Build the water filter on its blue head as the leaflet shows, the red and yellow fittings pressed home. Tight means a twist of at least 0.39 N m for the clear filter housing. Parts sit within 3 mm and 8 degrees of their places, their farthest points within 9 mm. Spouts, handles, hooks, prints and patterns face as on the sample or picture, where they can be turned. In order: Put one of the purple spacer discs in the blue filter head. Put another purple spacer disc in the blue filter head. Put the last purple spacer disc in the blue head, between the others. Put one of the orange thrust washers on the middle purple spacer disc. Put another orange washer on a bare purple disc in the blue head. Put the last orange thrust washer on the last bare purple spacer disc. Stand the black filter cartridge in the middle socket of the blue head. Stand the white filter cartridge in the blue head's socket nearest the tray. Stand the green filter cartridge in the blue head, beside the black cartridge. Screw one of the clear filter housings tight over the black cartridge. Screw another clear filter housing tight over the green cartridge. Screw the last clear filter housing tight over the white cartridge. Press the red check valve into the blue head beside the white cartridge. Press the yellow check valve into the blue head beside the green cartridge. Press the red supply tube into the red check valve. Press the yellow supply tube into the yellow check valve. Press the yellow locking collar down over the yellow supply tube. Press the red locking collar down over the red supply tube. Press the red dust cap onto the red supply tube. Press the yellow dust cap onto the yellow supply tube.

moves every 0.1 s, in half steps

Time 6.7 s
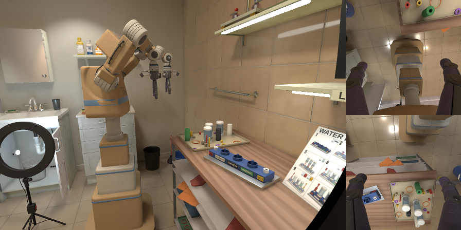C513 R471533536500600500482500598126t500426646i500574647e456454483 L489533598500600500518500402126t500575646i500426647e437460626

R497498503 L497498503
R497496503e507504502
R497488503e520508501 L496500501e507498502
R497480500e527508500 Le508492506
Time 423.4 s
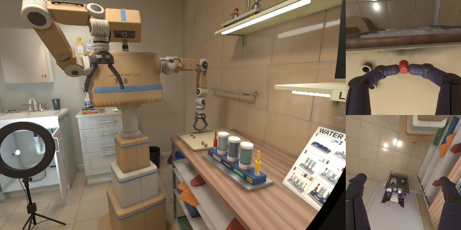C513 R426513452500600500586500551126t500426646i500574647e373441442 L551613607500600500596500528012t500515629i500487630e551487612

L497488500
L498492501
hold
hold
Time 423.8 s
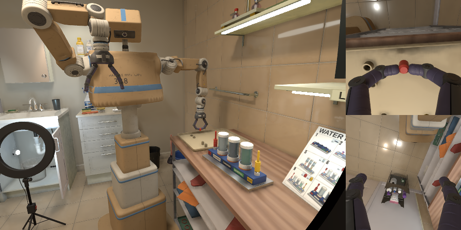C513 R426513452500600500586500551126t500426646i500574647e373441442 L551612607500600500596501528012t500515629i500487630e550486613

L498494489
L499488474
L500478452
L503470431
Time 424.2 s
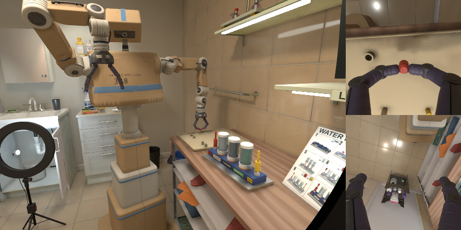C513 R426513452500600500586500551126t500426646i500574647e373441442 L551609600500600500596500528012t500515629i500487630e550484613

L504464414
L506460404500498500500
L506458401
L505458400
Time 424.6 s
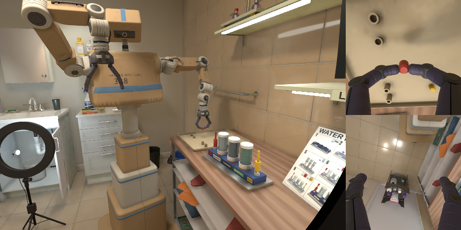C513 R426513452500600500586500551126t500426646i500574647e373441442 L553602581500600499596500528012t500515629i500487630e551484612

L505458400
L505460400
L506460401
L505458400
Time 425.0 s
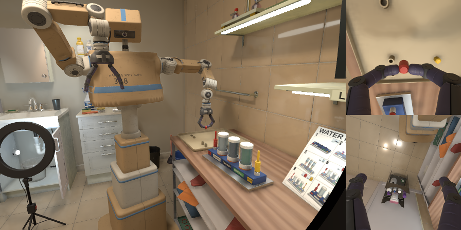C513 R426513452500600500586500551126t500426646i500574647e373441442 L555594560500600499596501529012t500515629i500487630e555490605

L505458400
L505460400
L505460397e527526410
L504460398502498499500e523516402
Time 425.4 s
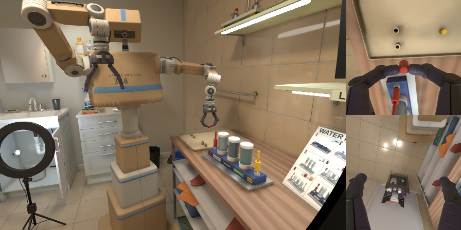C513 R426513452500600500586500551126t500426646i500574647e373441442 L556586539500600499596501529012t500515629i500487630e561497590

L505460400e519498398
L504460398e514486395
L505464403e508470397
L503466404e501462404
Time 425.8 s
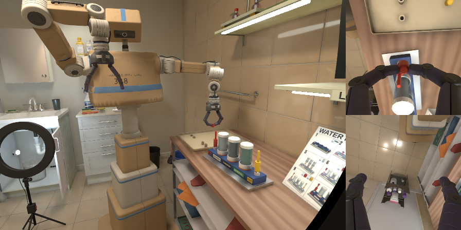C513 R426513452500600500586500551126t500426646i500574647e373441442 L558579518500600500596500529012t500515629i500487630e564494570

L504472417e496462410
L503482431e492468424
L501498459e493480450
L498508480
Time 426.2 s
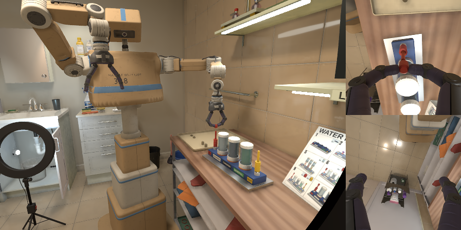C513 R426513452500600500586500551126t500426646i500574647e373441442 L559577506500600500596500529012t500515629i500487630e563488555

hold
hold
L498498501
hold
hold
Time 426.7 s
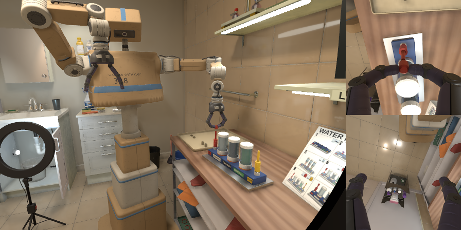C513 R426513452500600500586500551126t500426646i500574647e373441442 L559578505500600500596500529012t500515629i500487630e562488554

L496502501
L496510501
L497516503
L497516503
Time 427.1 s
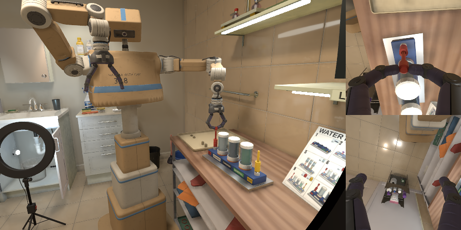C513 R426513452500600500586500551126t500426646i500574647e373441442 L559580505500600500596500529012t500515629i500487630e562489554

L497516503
L496514501
hold
hold
